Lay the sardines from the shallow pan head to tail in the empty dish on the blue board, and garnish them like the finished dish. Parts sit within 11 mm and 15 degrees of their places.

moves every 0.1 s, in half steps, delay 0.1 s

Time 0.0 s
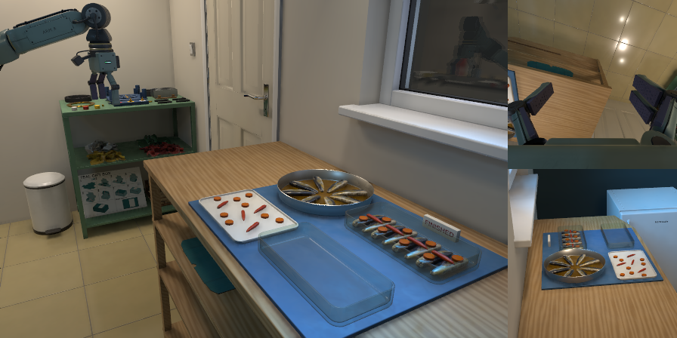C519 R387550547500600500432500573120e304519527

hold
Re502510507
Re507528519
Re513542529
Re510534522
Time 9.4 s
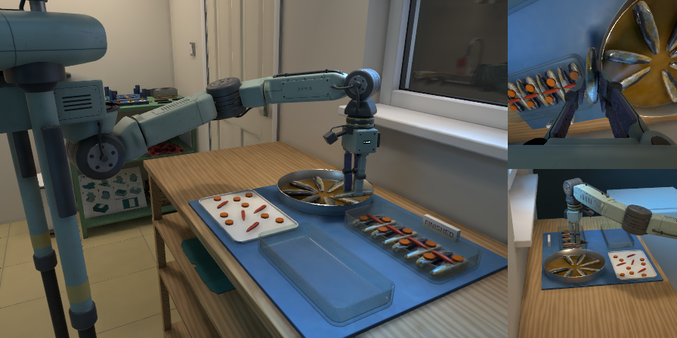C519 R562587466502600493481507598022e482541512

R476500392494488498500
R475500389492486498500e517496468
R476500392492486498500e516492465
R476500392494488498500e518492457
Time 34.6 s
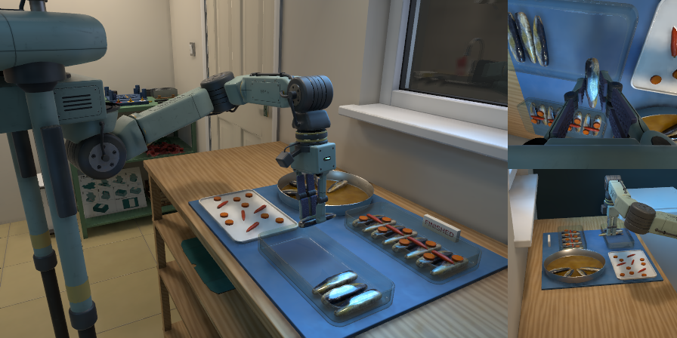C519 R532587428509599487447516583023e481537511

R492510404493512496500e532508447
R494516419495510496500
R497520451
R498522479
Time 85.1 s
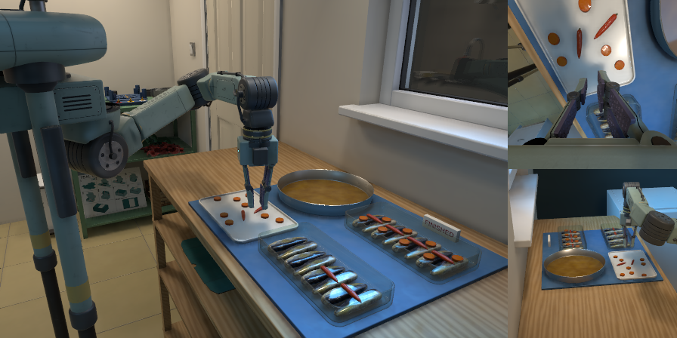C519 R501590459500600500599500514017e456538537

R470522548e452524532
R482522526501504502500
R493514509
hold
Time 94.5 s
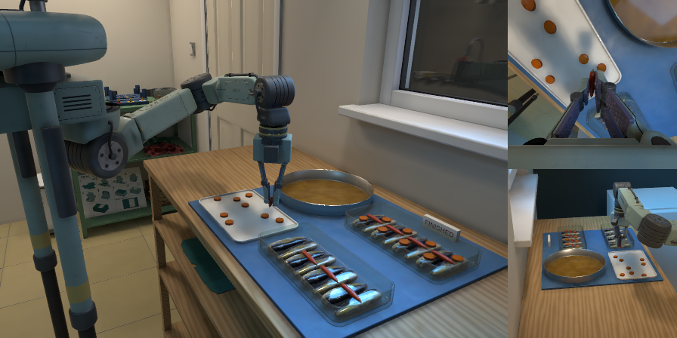C519 R511590458500600501600500491009e461540535

R530500407498440499500e555466430
R529500413500442500500e551472431
R524502422500450500500e549492437
R523502432499458498500e546514448
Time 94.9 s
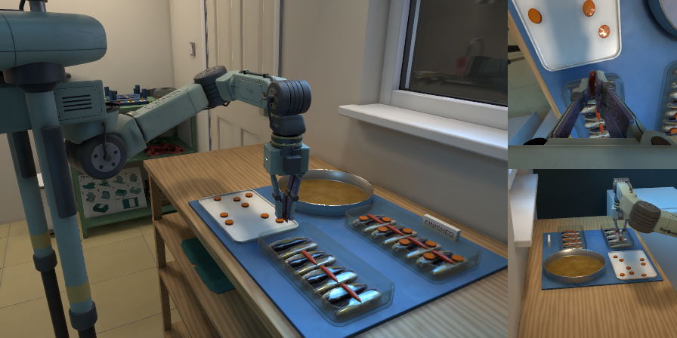C519 R517590440499600501595501532009e473534520

R515504452499474498500e533520466
R508502471
R504502487500498500500
hold
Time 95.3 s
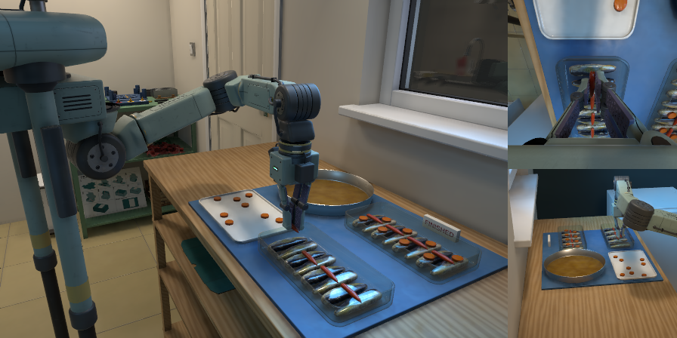C519 R520591431500600500589500546009e480536512

hold
hold
R500506500
R500514500
R500526500
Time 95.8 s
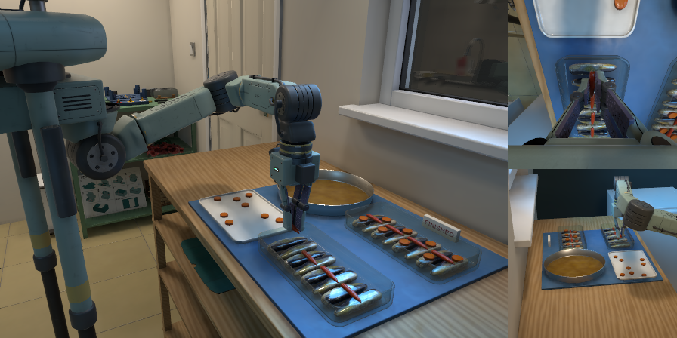C519 R520592430500600500589500547009e481537511

R500532500
R500532500
R500528500
R500518500
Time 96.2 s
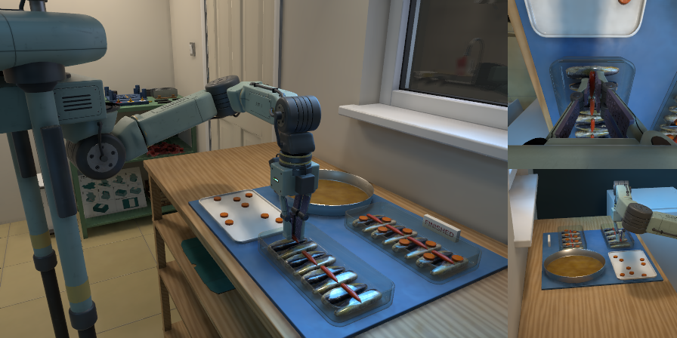C519 R520598430500600500588500547009e481540512

R500510500498500499505
R500504500
R500502500
hold
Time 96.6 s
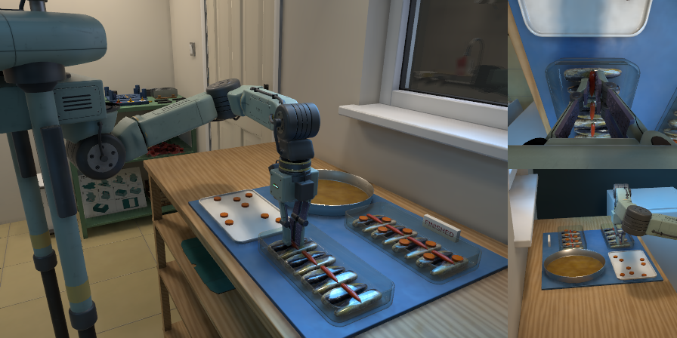C519 R520600430500600499588500547014e481541512

R500498500
R500486500
R499472504500498500504e494480500
R493458525500488500500
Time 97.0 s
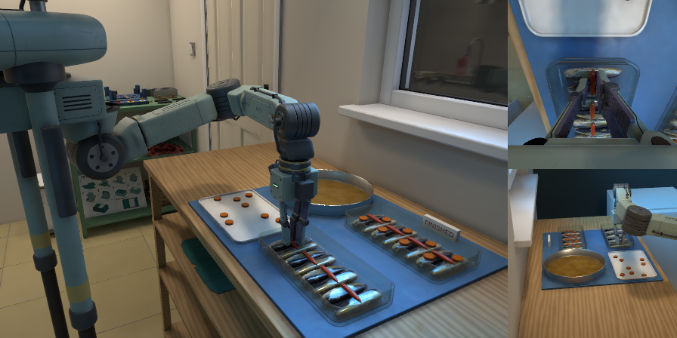C519 R520599430500600499588501547014e481541512

R483452551502476501509
R476466578502466501500
R472484594500462500507e432484572
R469498603500460500500e422490578
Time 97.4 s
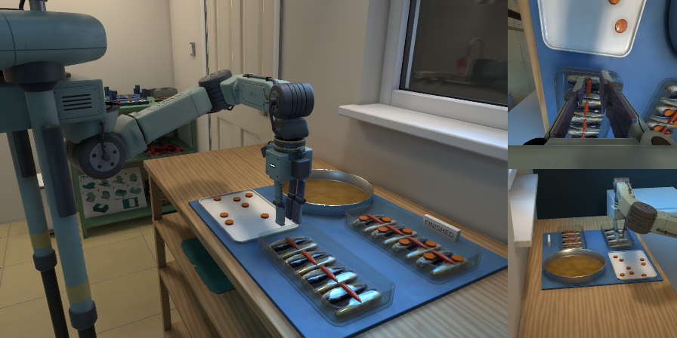C519 R517590440500600500581500559023e475536519

R466502605500460500500e419496573
R470508591499464502500e427500560
R476514578499468502500
R483520551502480501500
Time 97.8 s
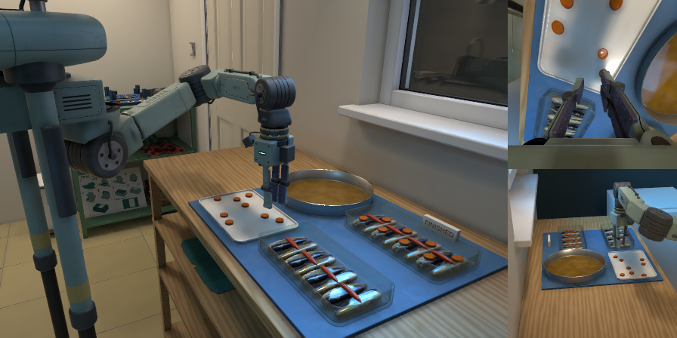C519 R510591462500600499559501581028e455535537

R492520527502490501500
R497514510
hold
hold
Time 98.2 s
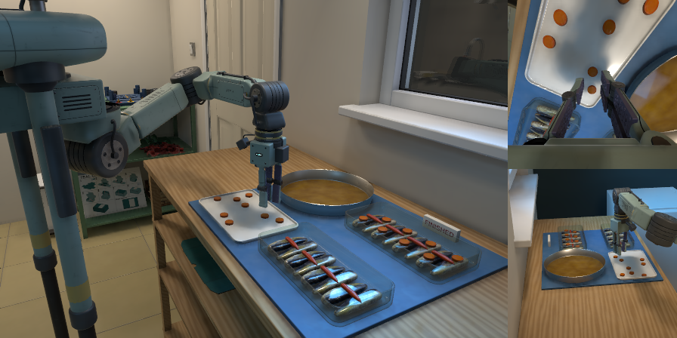C519 R509594468500600500553500585028e453536539

R500500500
hold
R500506500
R500514500
R500526500
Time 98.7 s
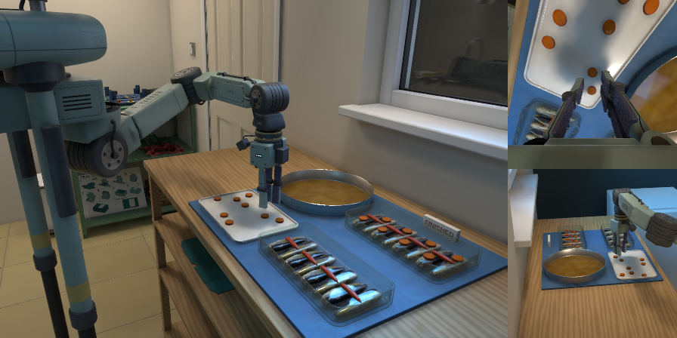C519 R509595468500600500553500585028e453537539

R500534500
R500534500
R500528500
R500518500
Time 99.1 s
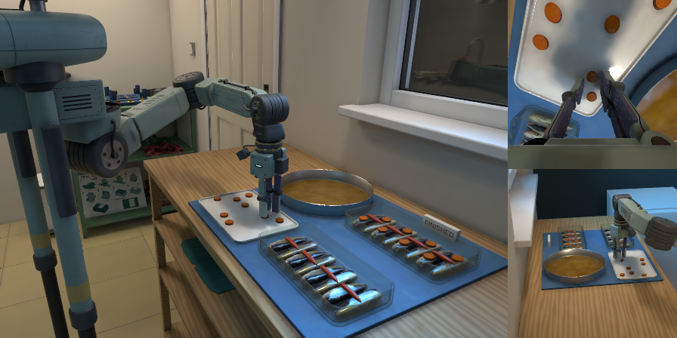C519 R509602468500600500553500585028e454540539

R500510500
R500506500
Re498494499
hold
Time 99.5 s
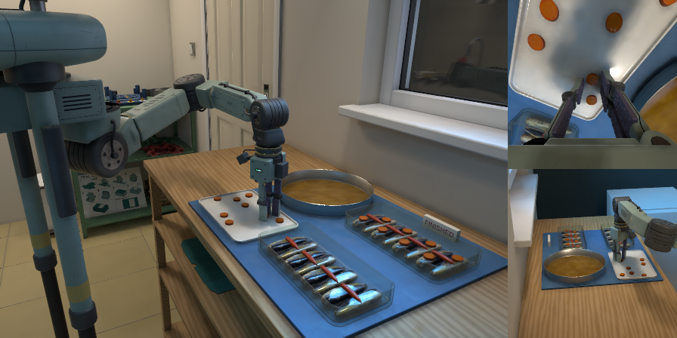C519 R509604468500600500553500585028e454541540

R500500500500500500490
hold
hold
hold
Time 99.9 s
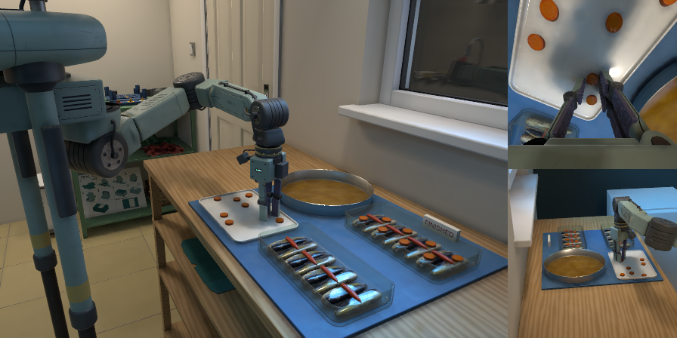C519 R509604468500600500553500585022e454540539

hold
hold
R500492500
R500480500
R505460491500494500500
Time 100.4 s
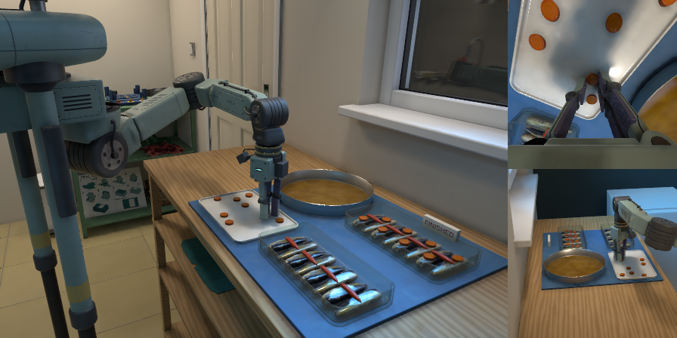C519 R509603468500600500553500585020e454540540

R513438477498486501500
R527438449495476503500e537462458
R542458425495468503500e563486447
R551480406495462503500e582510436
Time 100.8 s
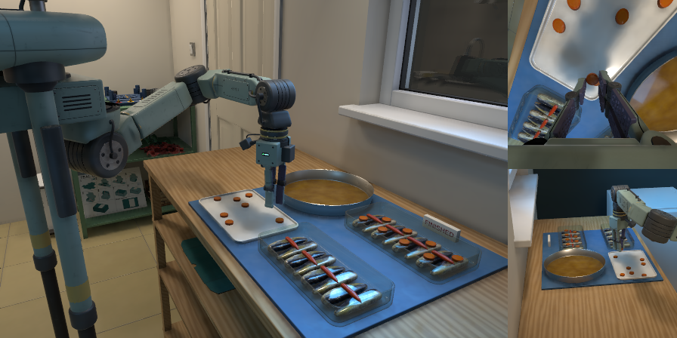C519 R514591459499600498540503592021e460534532

R553494399493458502500
R553500399493458502500
R553502399494460500500
R555502399492460498500e555492422
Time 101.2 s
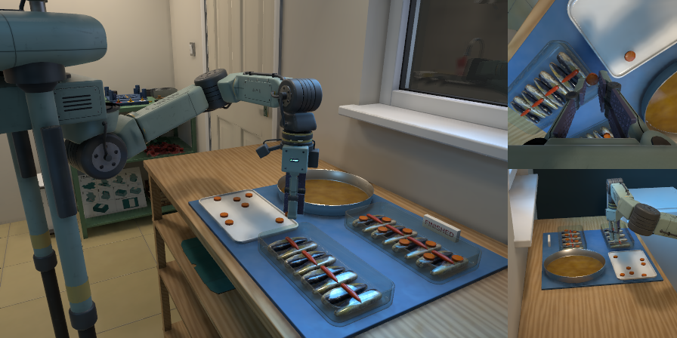C519 R523590440498600494515507599020e473536521

R555502401492460498500e547490422
R555500401492458498500e544494419
R553500399492458498500e542500416
R555500399493460496500e536500415
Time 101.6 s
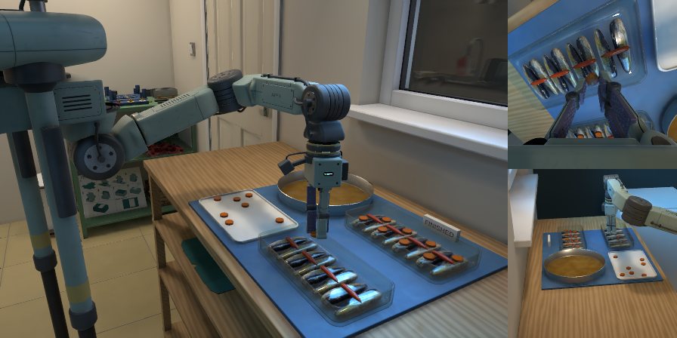C519 R534590420501599489486511598020e484535504

R555500399493460496500e534502410
R551502406493464496500e526504414
R545502413495468496500e521506419
R537502434497478497500e515508432
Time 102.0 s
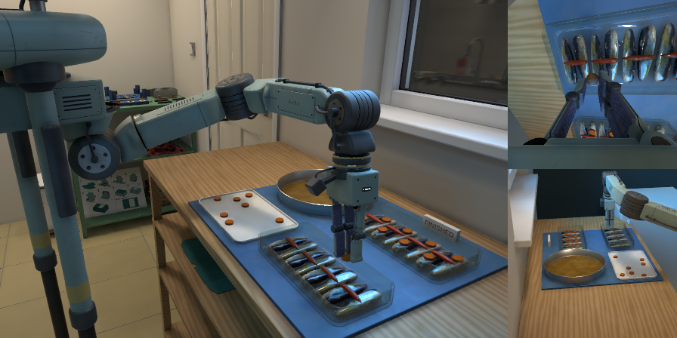C519 R545590400505599485461515591020e491536486

R525502457497488497500e508504457
R515504477
hold
R502500499
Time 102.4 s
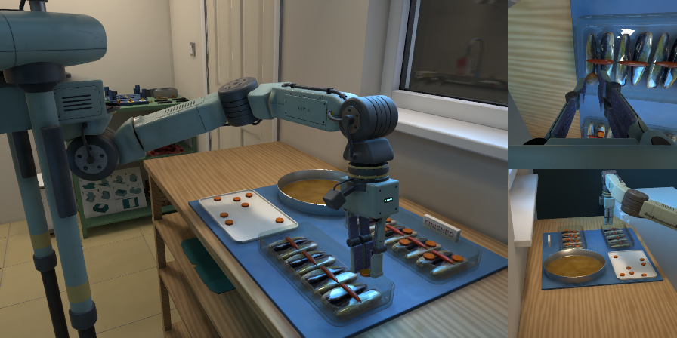C519 R549591391507599485453517587020e493537475

hold
hold
R501506498501502498500
R501514496501504498500
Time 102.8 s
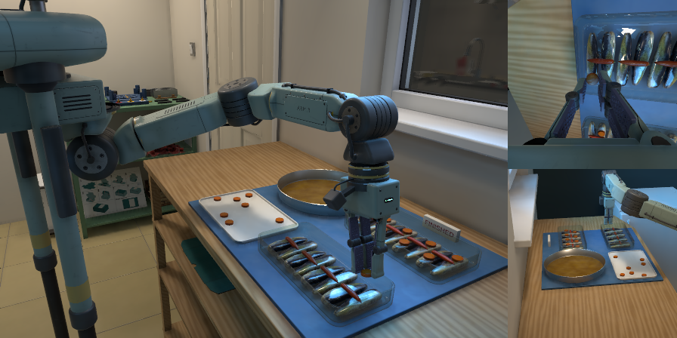C519 R550591391508598484454518587020e493537475

R501526496501506498500
R504534495500506500500
R504534495500504500500
R503528497
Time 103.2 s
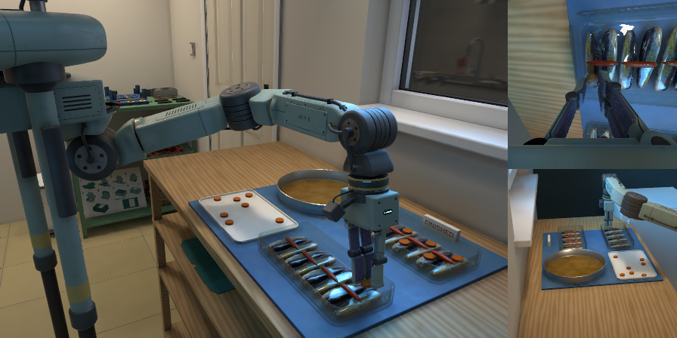C519 R550596390508598484457518589020e494539475

R501518498
R501510498500500500504
R501504498
hold
